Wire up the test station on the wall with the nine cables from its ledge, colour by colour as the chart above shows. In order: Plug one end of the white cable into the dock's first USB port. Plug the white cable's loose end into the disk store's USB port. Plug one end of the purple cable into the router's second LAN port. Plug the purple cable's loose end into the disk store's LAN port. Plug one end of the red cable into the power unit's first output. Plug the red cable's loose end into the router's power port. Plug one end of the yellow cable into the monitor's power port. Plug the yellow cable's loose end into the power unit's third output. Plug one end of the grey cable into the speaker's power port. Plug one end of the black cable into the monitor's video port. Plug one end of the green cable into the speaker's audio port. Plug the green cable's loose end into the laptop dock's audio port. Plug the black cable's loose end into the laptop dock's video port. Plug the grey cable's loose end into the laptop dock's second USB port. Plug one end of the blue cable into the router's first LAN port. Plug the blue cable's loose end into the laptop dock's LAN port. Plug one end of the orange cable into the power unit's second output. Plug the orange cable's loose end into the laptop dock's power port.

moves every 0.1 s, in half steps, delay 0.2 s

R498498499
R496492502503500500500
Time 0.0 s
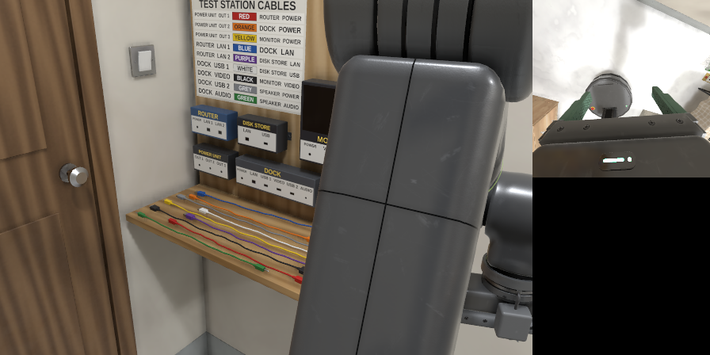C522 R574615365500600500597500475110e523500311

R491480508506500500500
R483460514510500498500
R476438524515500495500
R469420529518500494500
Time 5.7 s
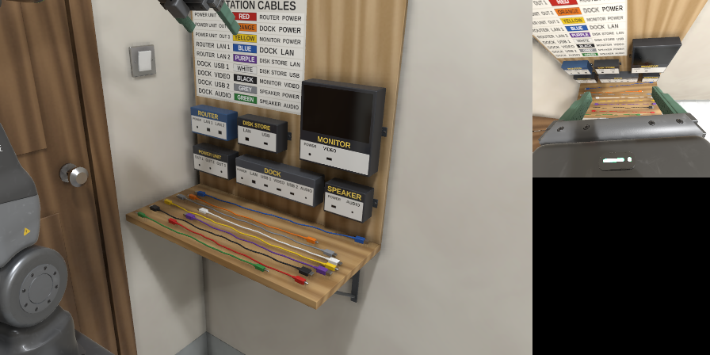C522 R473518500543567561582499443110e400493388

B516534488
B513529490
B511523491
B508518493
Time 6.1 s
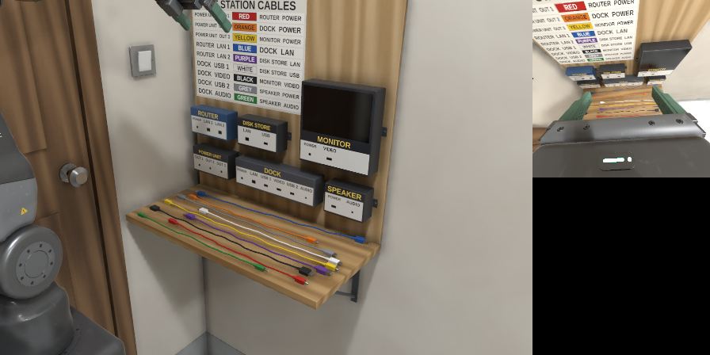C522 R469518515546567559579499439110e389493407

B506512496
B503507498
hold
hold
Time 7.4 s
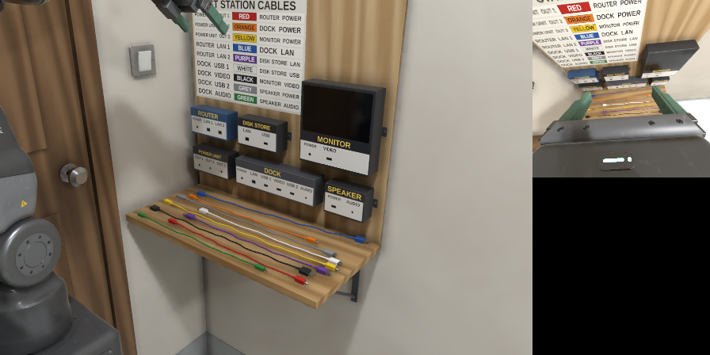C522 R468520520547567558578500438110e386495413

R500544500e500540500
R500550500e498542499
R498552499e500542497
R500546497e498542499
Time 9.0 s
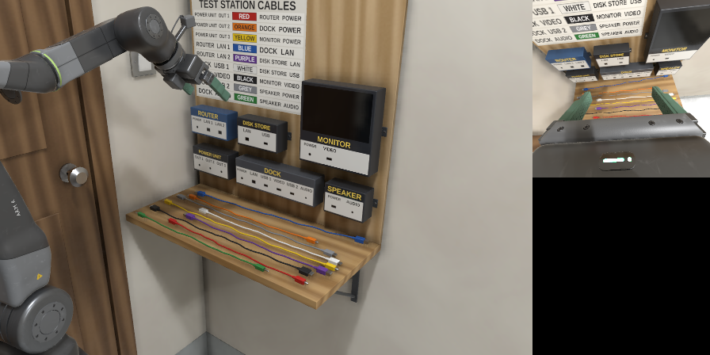C522 R467558520547567558578500438110e386532413

R500538500e500542500
R501540498e500542500
R500544500e500542500
R500542500e500542500
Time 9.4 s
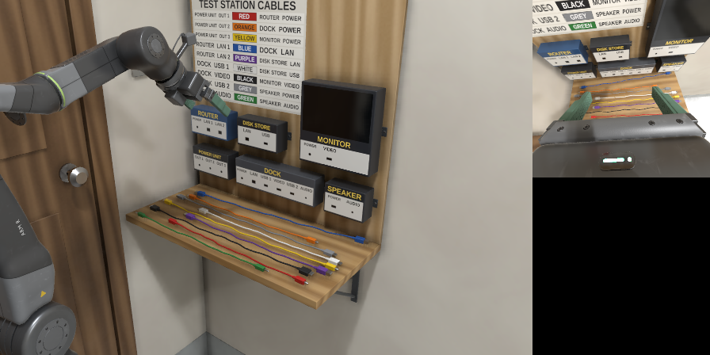C522 R467566520547567558578499438110e386539413

R500540500e500542500
R500540500e500542500
R500540500e500542500
R498542499e500542500
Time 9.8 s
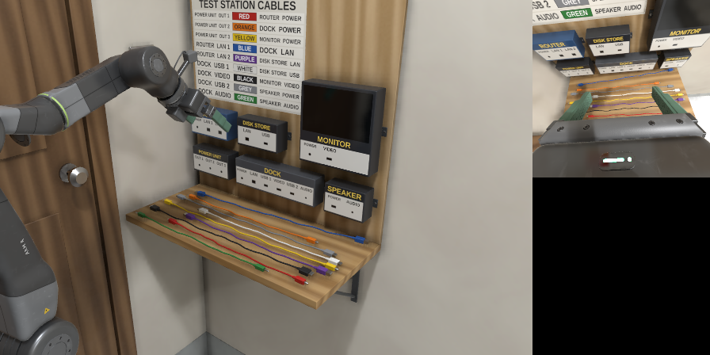C522 R468577520547567558578500438110e386550413

R498542499e500542500
R500540500e500542500
R500540500e500542500
R501542498e500542500
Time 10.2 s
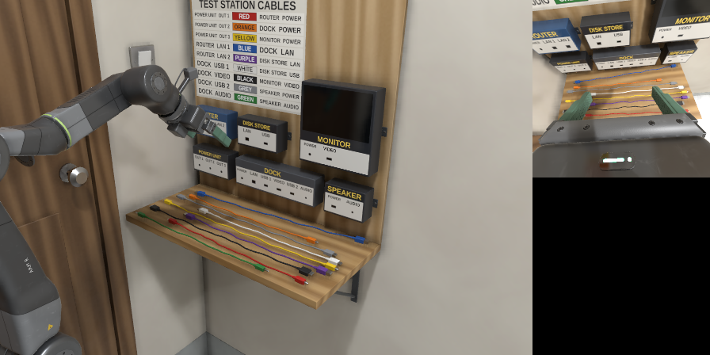C522 R467586520547567558578500438110e386559413

R501542498e500542500
R500538500e500542500
R500530500e502542501
R500522500e502532501
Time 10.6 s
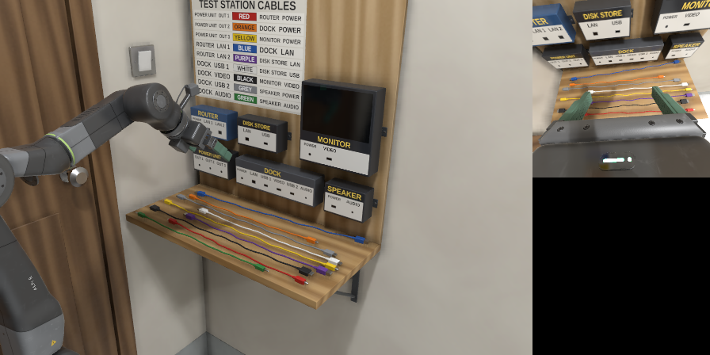C522 R468594520547567558578499438110e386569413

R500514500e500518500
hold
hold
R500502500
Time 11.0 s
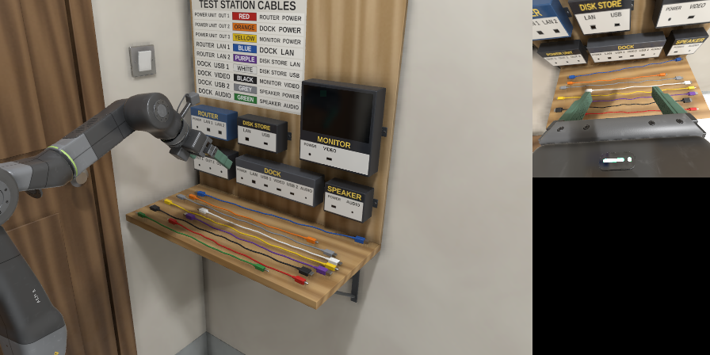C522 R468597520547567558578499438110e386573413

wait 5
R499506504500494500460
R498514511500488500460
R499524520500480500460
R498532527498470499460
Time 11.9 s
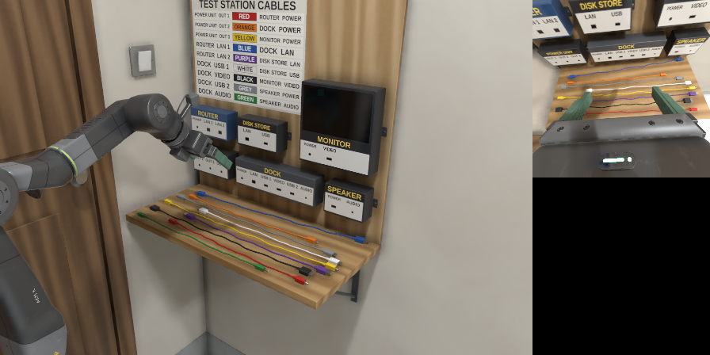C522 R467599521545567559580500440110e387573413

R497538531497466500460
R495540533499464502463
R497542534499462502500
R497540534498462499500
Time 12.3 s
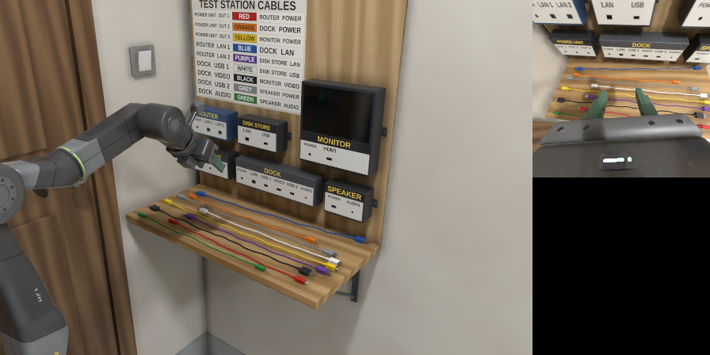C522 R467605526533567566590499456041e388573417

R497540534498462499500
R495540533499462502500
R495540533499462502500
R495542533500462500500
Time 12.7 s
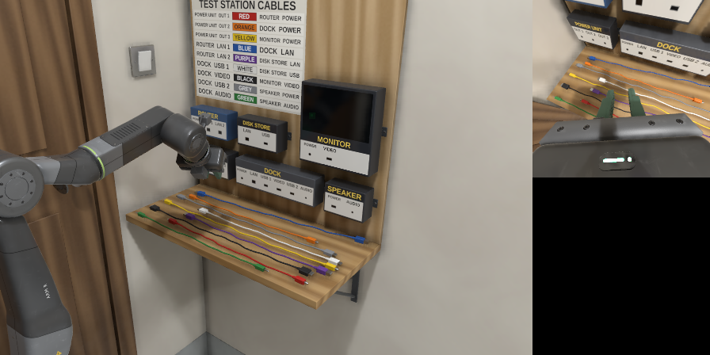C522 R466615535511568572599498486025e395573427

R495542533498462499500
R497540531497464500500
R497540531499464502500
R495540533500462500500
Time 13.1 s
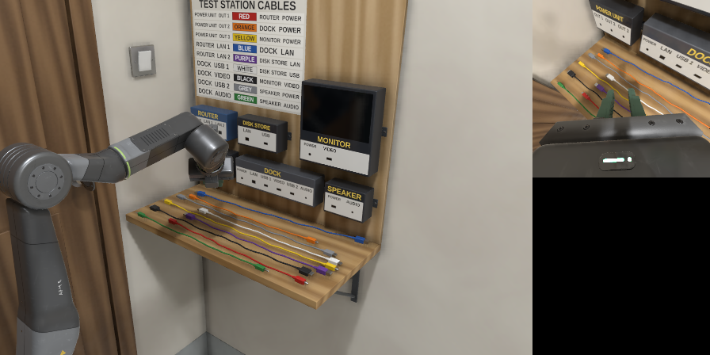C522 R465623541493569572599499511025e401574435

R495540533500462500500
R497540531497462500500
R495540530497462500500
R494540532500464500500
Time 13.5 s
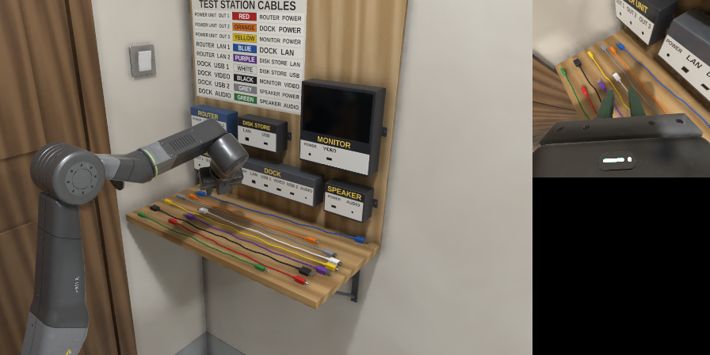C522 R465633549471570565591499542025e414579450

R485542535500468500500
R476542537500472500500
R467538538500482500500
R467532535500490500500
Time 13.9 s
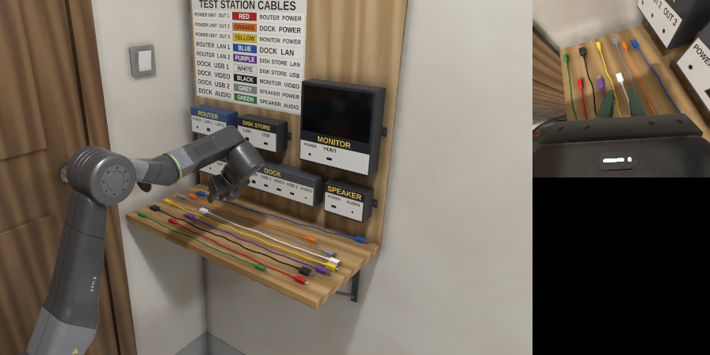C522 R463641556457571556579500562025e421583459

R473522525
R484512515
R492504506
hold
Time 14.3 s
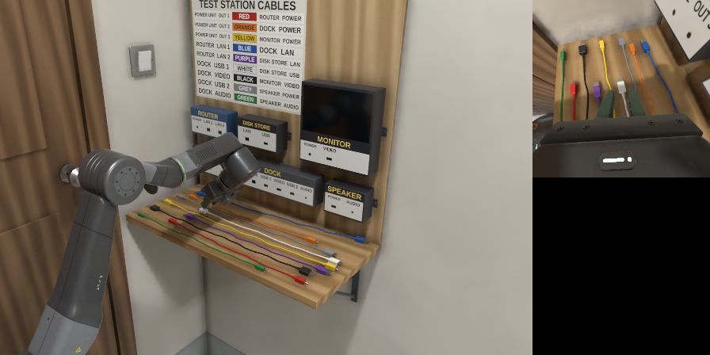C522 R457649564451571551572500569025e423587466

hold
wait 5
R500496497
hold
R498498499
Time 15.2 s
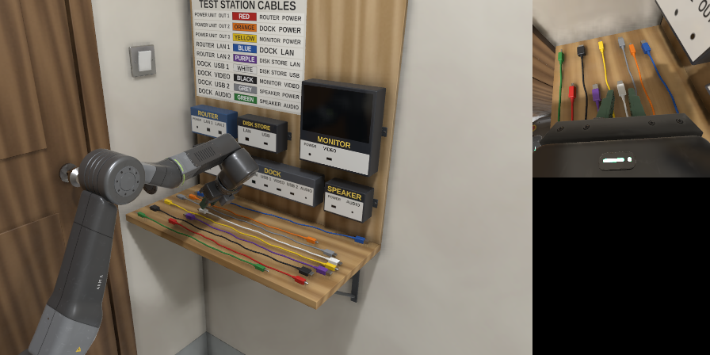C522 R456649564451571551573500569025e423587467

hold
R498500499500500500503
R496504502
R492508506
R486514509500502500500
R485518511
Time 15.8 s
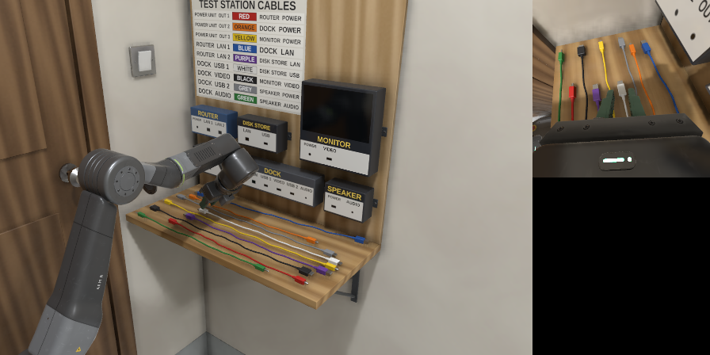C522 R456650565451571551573500569025e422587467

R488518511500502500500
R491516508
R493510505
R496504502
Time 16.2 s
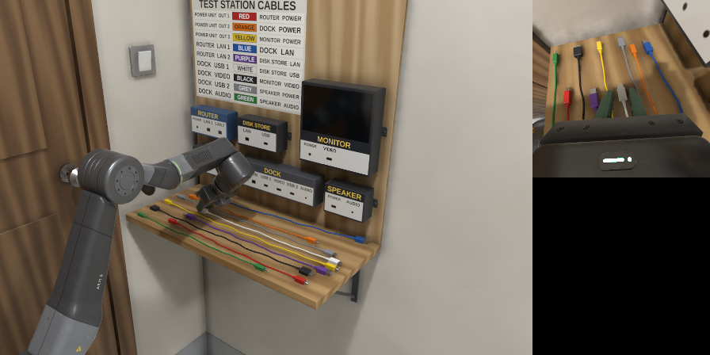C522 R453654567452571552574500568028e422587468

hold
R498500499500500500472
hold
hold
hold
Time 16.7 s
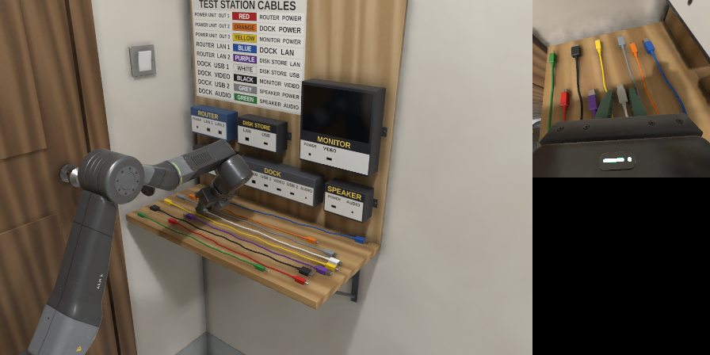C522 R453655568452571552574500568028e422588469

hold
hold
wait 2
R503490497500502500500
R507480492500504500500
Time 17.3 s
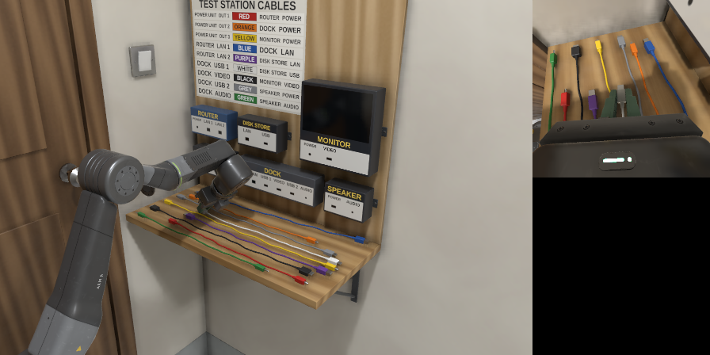C522 R453654568452571552574500568015e422588469

R513466485500512500500
R520462477500520500500
R525464471500528497500
R529472470498534499500
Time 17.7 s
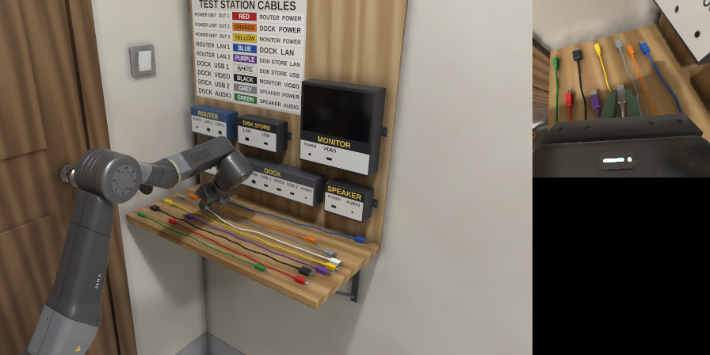C522 R455649565456571556579501561015e420585464

R530474468500538500500
R532476467500538500500
R529474467500538500500
R530476468501538498500
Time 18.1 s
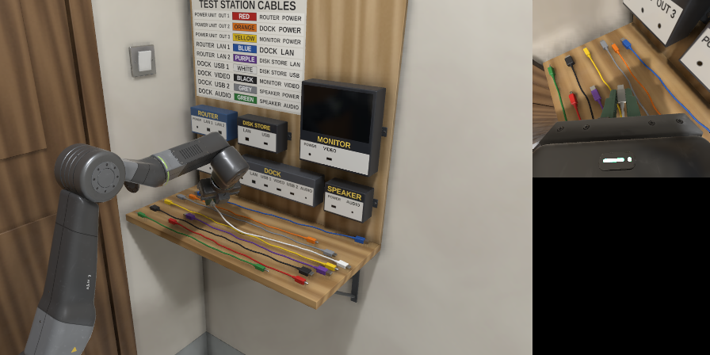C522 R461644559471571564591501541015e416581457

R532478467501538498500
R533478468500536500500
R535480469498536499500
R536482471498538499500
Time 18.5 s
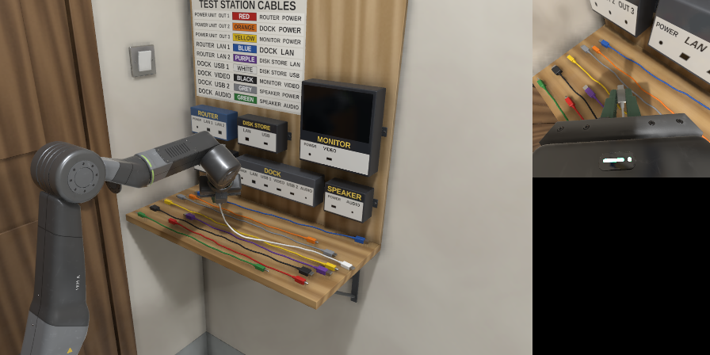C522 R469638552492571570599500511015e408576446

R538480472500538500500
R539484473500538500500
R540484479501538498500
R537486487500538497500
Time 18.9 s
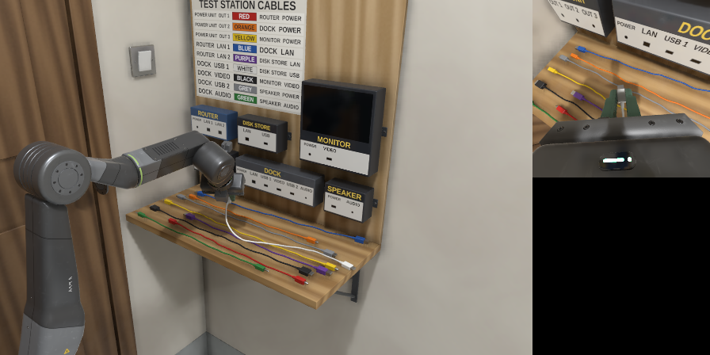C522 R477635545512571569598500482015e405575441

R537488503498538499500
R538490517500538500500
R540492527500536500500
R539492534501532498500
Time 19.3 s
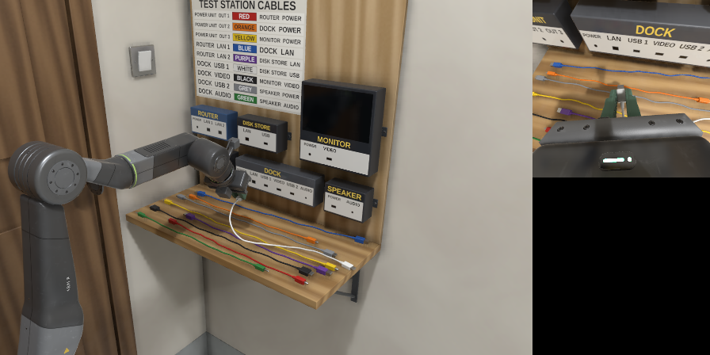C522 R486632546531571563590500455015e404575442

R538494536501526498500
R535496536501518498500
R526498528500510500500
R515498516
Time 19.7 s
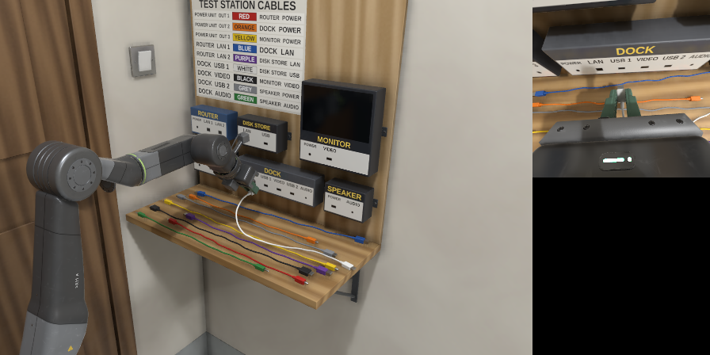C522 R493631552543571556580500440015e407577449

R506496505
hold
hold
hold
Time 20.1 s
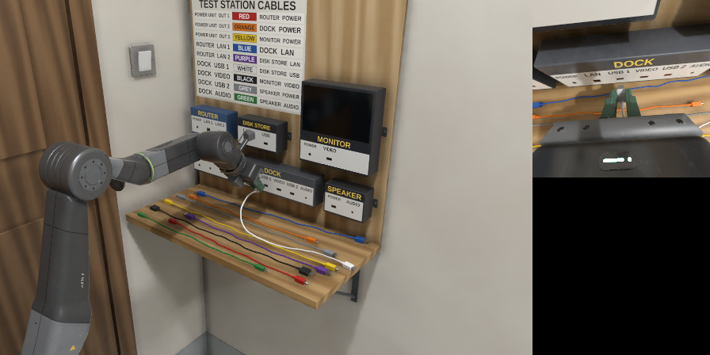C522 R496631556544571555578500438015e410579454

hold
R502498501
R503498505
R505498507
R505496507502500501500
R506496508
R508498507
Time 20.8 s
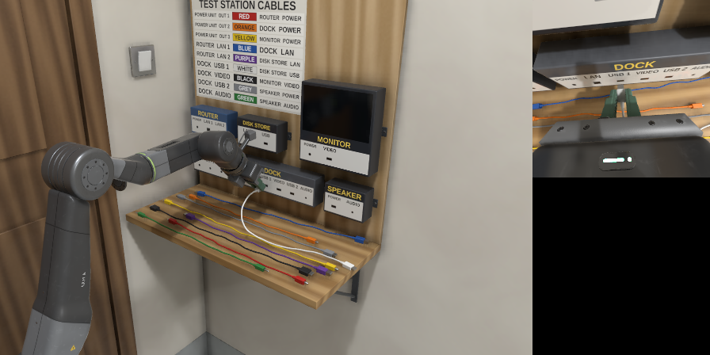C522 R497631557544571555578500438015e411580455

R508498507
R505498507
R506498508
R508498512
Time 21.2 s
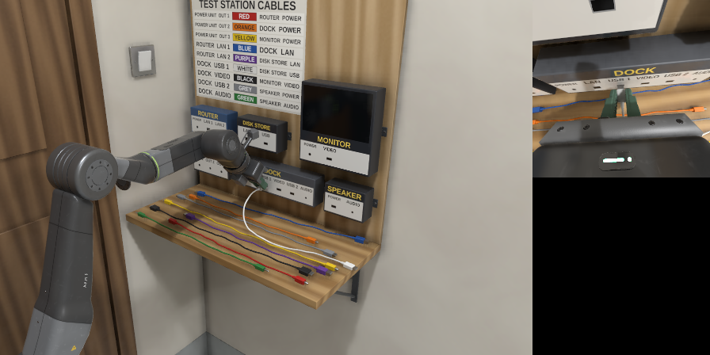C522 R499631559543571555578501438015e413581458

R509498514
R511498515
R511498515
R512498516
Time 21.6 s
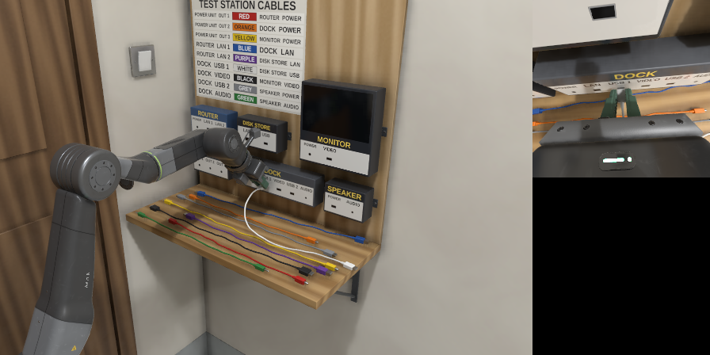C522 R500631560543572555578501438015e414581459

R500500500501500498500
hold
hold
hold
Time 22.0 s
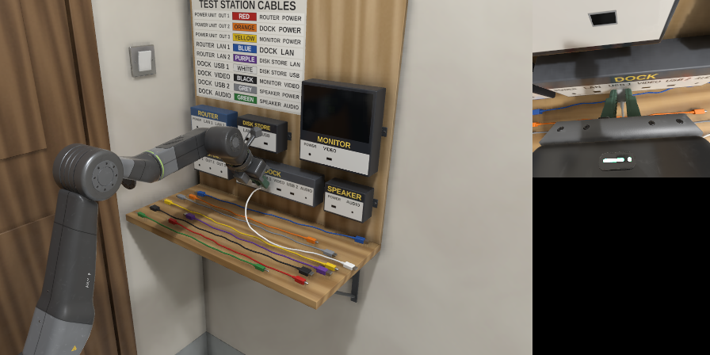C522 R500631560543573554578501438015e414582460

R502500501501500498500
hold
R498498499500500500500
hold
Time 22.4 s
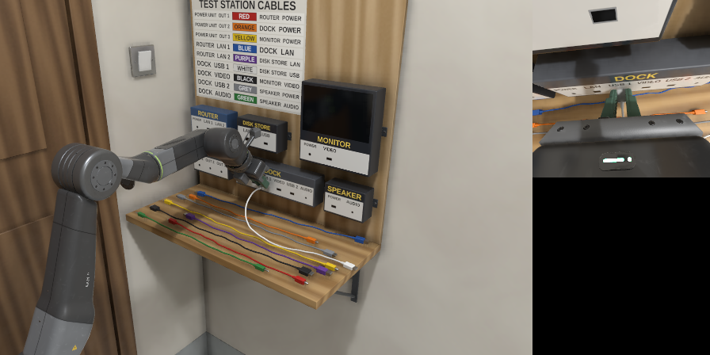C522 R500631560543572555578500438015e414581459

hold
hold
R498498499500500500510
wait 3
R498496496
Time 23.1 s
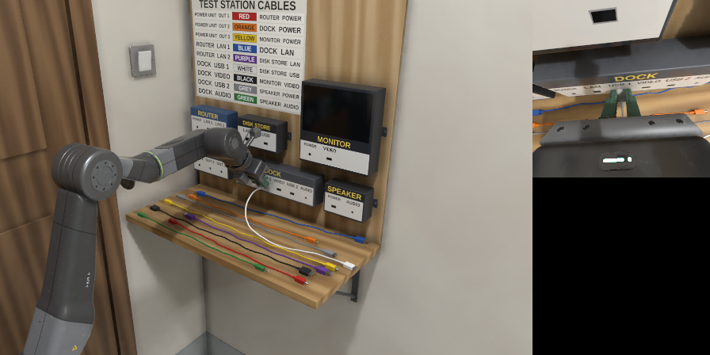C522 R500631560543572554578500437019e414581459

R495490490501500498500
R492482482503502497500
R486476467501508498500
R488476453502516501500
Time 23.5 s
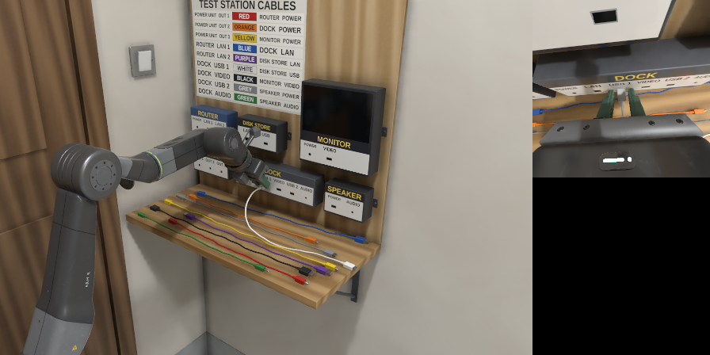C522 R499630559544571555578500437025e412580457

R496486441500526500500
R503498436500532500500
R508508436500536500500
R512512434500536500500
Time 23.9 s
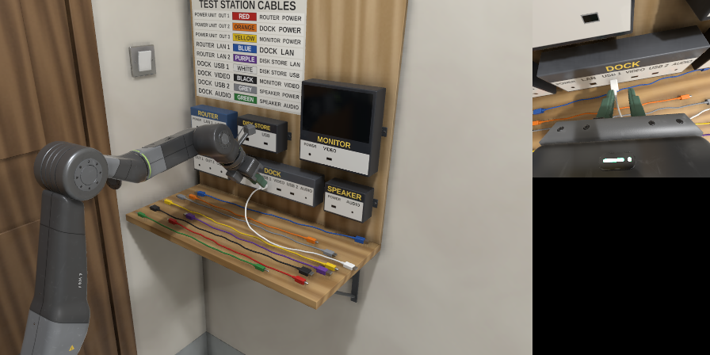C522 R498626550550571550570500429025e408578451

R512512434500536500500
R514510435500538500500
R521510439500538500500
R532514445500536500500
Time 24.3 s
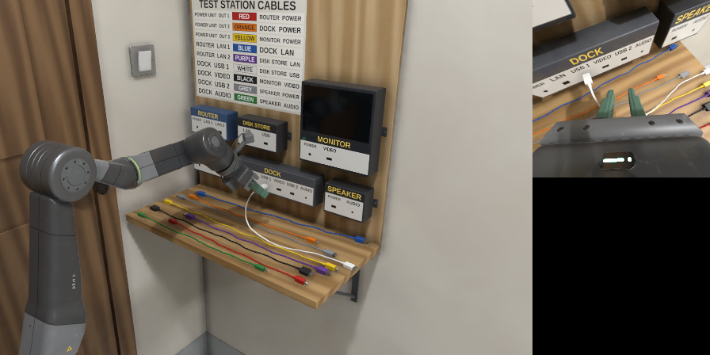C522 R500628536561571535549501413025e405576446

R541516453500536500500
R548514460498536499500
R553514461498538499500
R554516462500538500500
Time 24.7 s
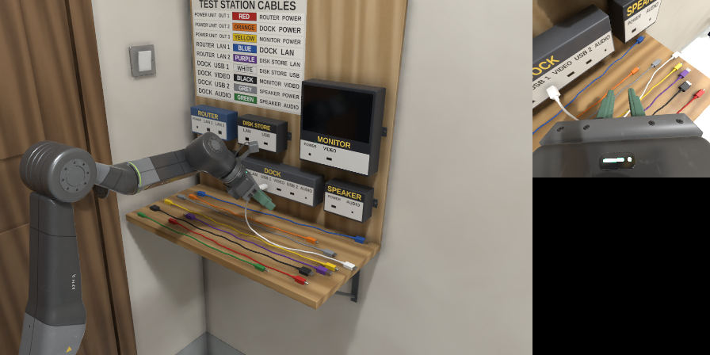C522 R507632523569571515520501402025e408577448

R553514464501536498500
R551514462501536498500
R551514462500536500500
R554514462500536500500
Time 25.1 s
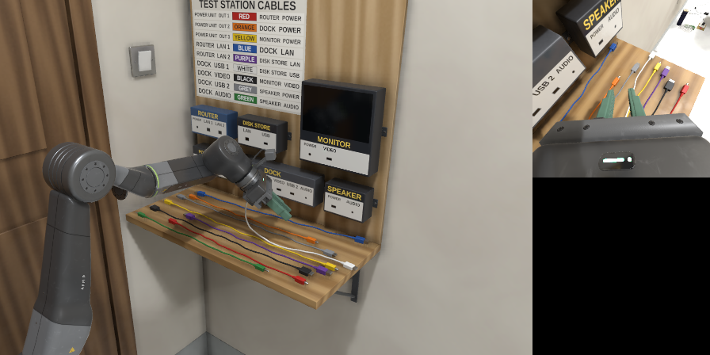C522 R518635516571571498496501400025e414579453

R553514461500536500500
R551514462498536499500
R551514462498536499500
R551518462501536498500
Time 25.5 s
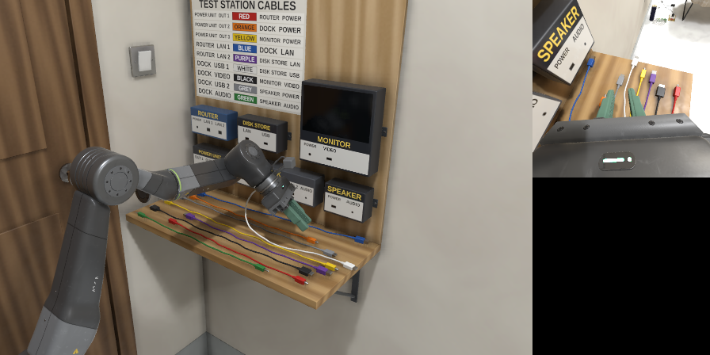C522 R531639507566571477466501406025e426586462

R554522459501532498500
R553526461500524500500
R547530464500514500500
R540528469498508499500
